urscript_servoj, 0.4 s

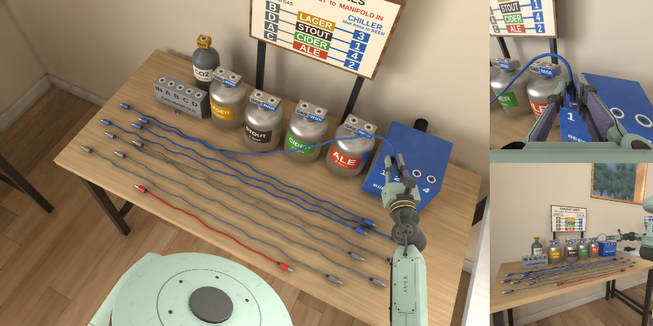R joints 96 99 -89 110 -29 10 -53, 807 -211 1009, 92 37 -14, 38 -93 0, 16. Torso joints 573. Base. Camera 89 -82 1950, 47 23 -85, 46 -89 1
servoj([1.6741, 1.7286, -1.5469, 1.9234, -0.5060, 0.1715, -0.9216])
rq_move(222)
set_torso([0.573])
set_base([0.000, 0.000, 0.0000])

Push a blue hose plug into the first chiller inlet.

servoj([1.5833, 1.8880, -1.6997, 2.0393, -0.3806, -0.3551, -0.9136])
rq_move(255)
set_torso([0.574])
set_base([0.000, 0.000, -0.0001])
